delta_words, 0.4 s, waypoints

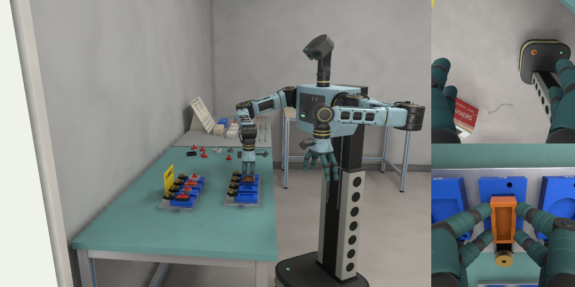R 144 559 1517, 0 100 0, -15 0 -99, 22, tips 18 -19 130, 19 19 131, -19 19 131, -19 -19 130. L 372 422 1168, 0 100 0, -37 0 93, 112, tips 19 66 131, 19 -66 131, -19 -66 131, -19 66 131. Base. Camera 621, -1 25 97, 100 3 0

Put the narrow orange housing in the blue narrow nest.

R down 5 tipnear 1 ccw 1 close 15t500516494i500473488m500473488r500525488 L right 0 B500500500
